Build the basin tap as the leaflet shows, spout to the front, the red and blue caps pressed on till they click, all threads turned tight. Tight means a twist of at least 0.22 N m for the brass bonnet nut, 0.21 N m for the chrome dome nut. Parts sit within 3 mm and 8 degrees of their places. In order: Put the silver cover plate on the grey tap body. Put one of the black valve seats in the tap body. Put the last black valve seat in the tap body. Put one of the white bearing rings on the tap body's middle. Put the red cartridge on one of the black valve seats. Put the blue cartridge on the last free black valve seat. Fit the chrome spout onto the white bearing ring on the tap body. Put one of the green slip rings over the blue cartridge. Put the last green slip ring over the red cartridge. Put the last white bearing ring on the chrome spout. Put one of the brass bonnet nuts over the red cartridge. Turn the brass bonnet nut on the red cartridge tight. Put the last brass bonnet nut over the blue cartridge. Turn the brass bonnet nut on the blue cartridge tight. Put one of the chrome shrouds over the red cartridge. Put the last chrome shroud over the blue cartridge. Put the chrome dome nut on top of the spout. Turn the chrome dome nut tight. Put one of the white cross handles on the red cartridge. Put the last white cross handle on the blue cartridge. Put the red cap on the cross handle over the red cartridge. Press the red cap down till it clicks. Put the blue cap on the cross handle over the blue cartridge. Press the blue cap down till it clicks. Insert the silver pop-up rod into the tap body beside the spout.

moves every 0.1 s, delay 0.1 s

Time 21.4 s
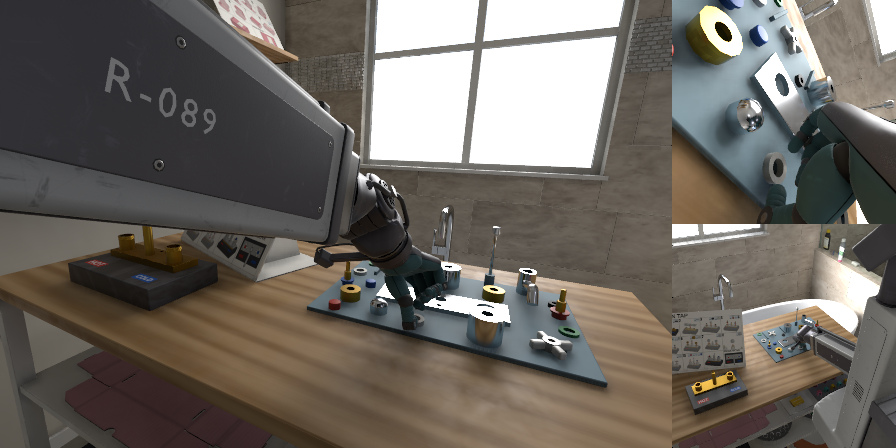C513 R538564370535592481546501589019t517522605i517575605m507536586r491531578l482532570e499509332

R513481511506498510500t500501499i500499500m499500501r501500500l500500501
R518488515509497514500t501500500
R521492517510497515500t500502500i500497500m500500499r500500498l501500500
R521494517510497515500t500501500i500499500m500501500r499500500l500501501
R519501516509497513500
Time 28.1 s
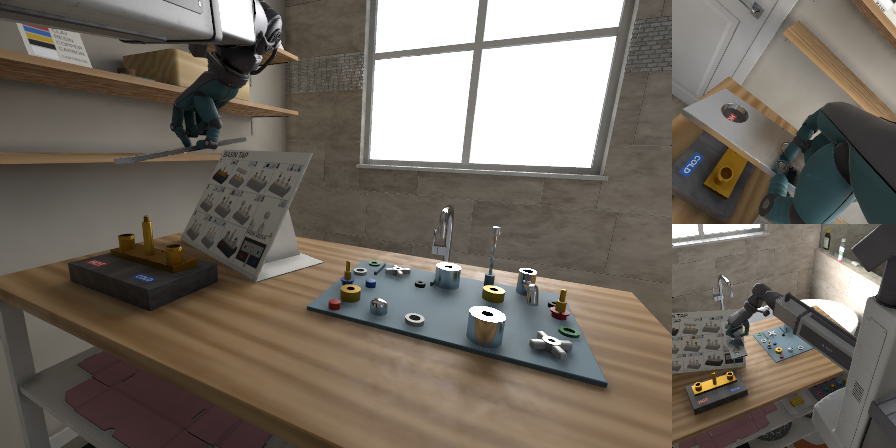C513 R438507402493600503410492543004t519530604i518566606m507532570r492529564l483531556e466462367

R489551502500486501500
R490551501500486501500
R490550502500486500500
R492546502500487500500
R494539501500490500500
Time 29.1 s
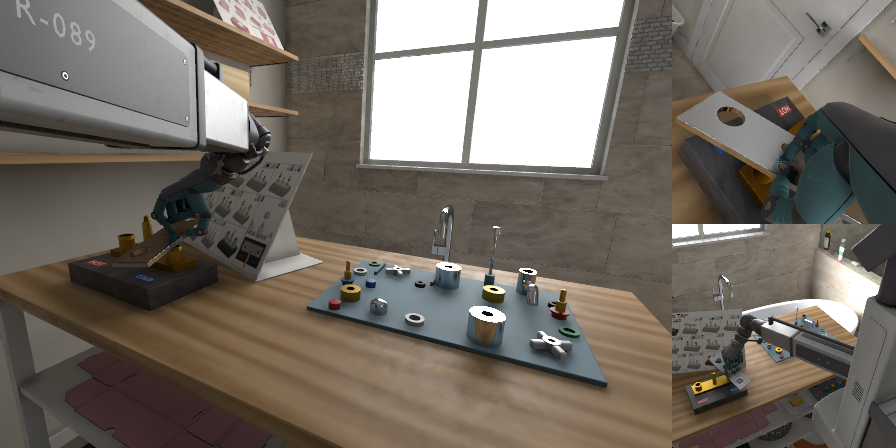C513 R430541403492600501401492513004t517530604i518566606m507532570r492529564l483531556e461491377

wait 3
R502504501
R502508502
R501509502
R501507502
R501505501
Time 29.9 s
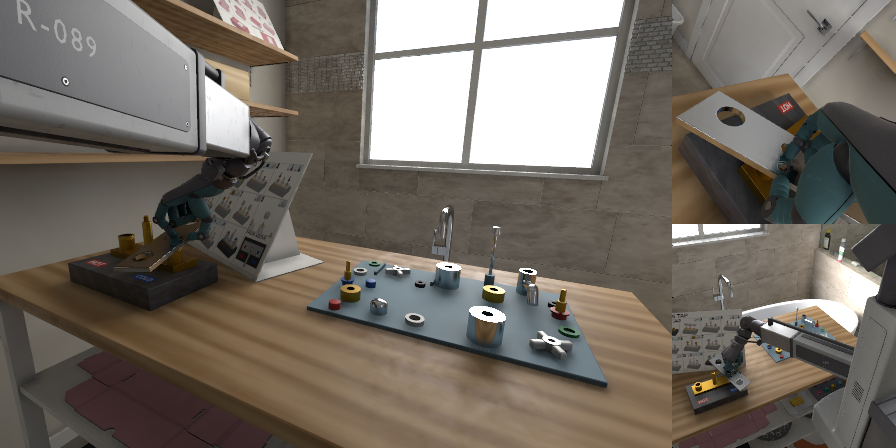C513 R430544403492600501401492513004t517530604i518566606m507532570r492529564l483531556e461494378

R502503500
R501503500
R501504500t501515492i503483490r500500499
Rt500506498i501494498
Rt500500499i500501501r499500500l499500500
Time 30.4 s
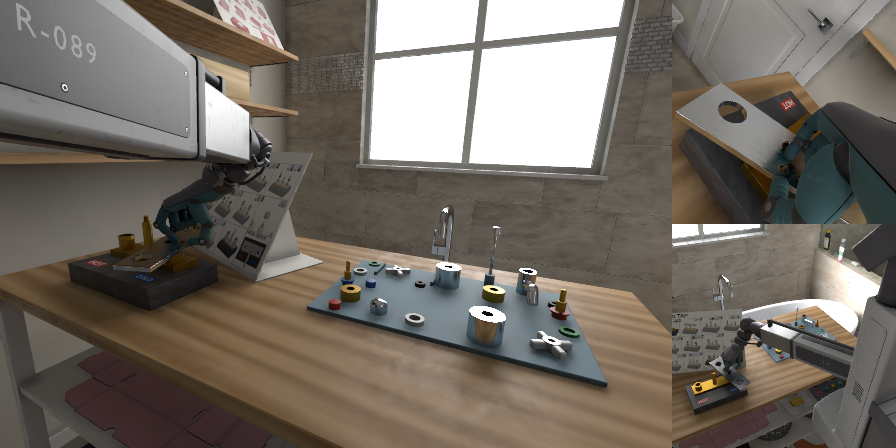C513 R430547403491600501401491513005t517529605i518565605m507532570r492529564l483531556e461496378

Ri500502501r499500500l499500500
Rt500499500r501500500l501500500
Ri500503501r501500500l501500500
Rt500497500i499505501m500500501r500500501l501500501
Rt500496500i499507501
Ri499506500
Rt500498500i500502500m500501504r500500503l500500502
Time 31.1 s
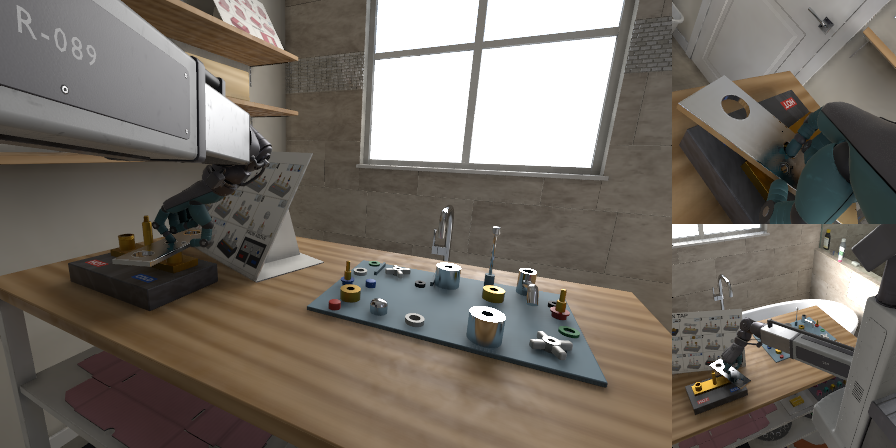C513 R430547403492600501401492513013t517525605i517573606m507532570r492529565l483531556e461496378

Ri500499499m500502509r500501507l500500508
R501498500t500500499m500502511l500500505
R501495500m499503510l500501506
R502492500i500499500m499502507r499501503l499501505
R502487500m500501503r499501503
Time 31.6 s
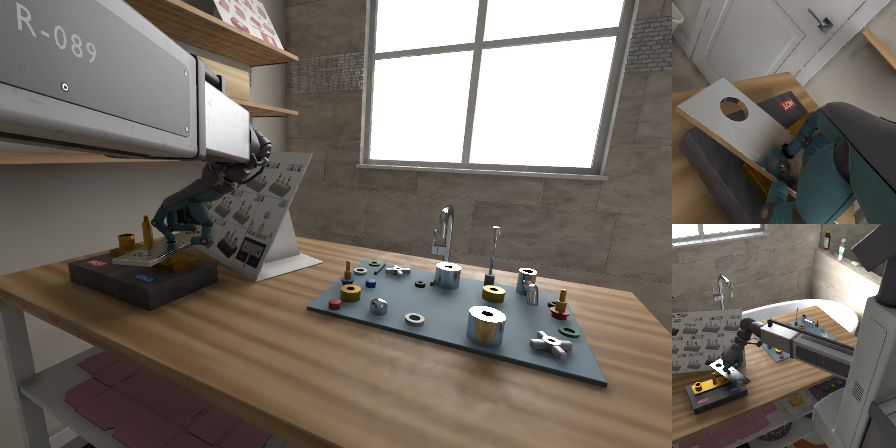C513 R430546403492600501401492513015t517524604i517572605m506535583r492530572l483531564e461495378

R502471501m500501503r500501503
R501459501r500501503l500501502
R501471500l501501504
R501490499r500500502
Rl500500501
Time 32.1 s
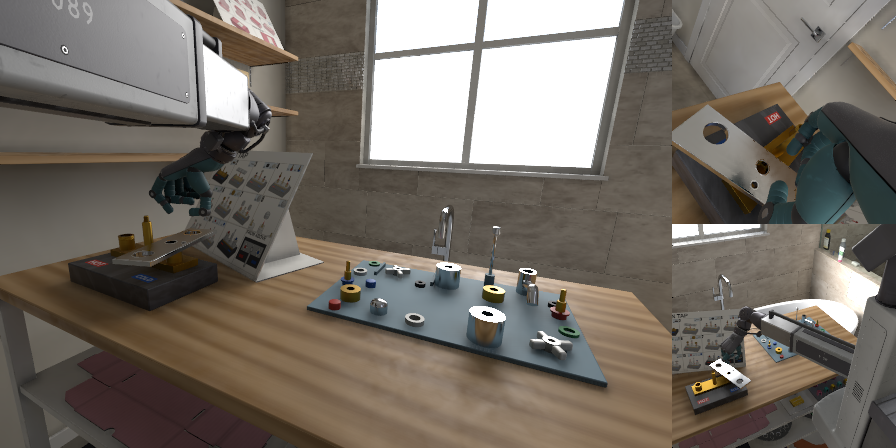C513 R431532403492600501401492513015t517524604i517572606m506536587r491531578l482533569e461483378

Rl500500501
Rl500500501
hold
Rt500499501i500501502m500501501
Rt501495507i499508509m499506511
Rt502484515i502519514m498525529
Rt500473516i505526511m498544533
Rt497473510i506519504m501554522
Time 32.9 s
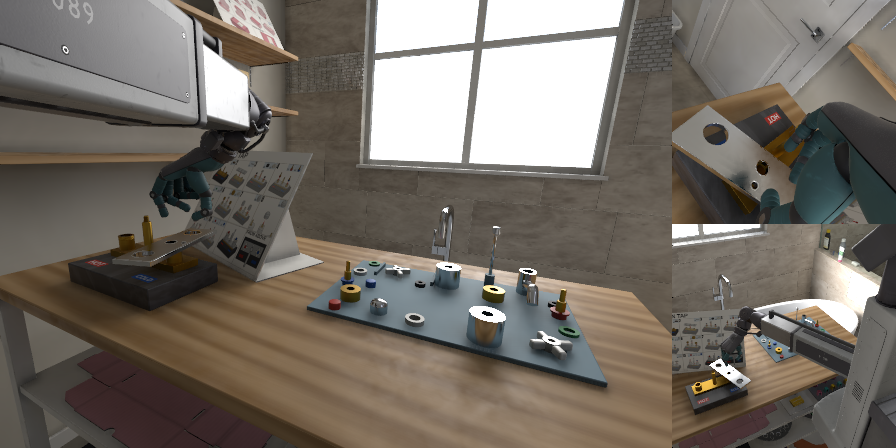C513 R431532403492600501401492513040t518514616i517586618m505551609r491531578l482532570e462483378

Rt499483503i505509500m502543508
Rt500492500i503505498m502526500
Rt500497500i501503499m501511499
Rt498498500
R501499500499504500500t498505500i500498501m500495500
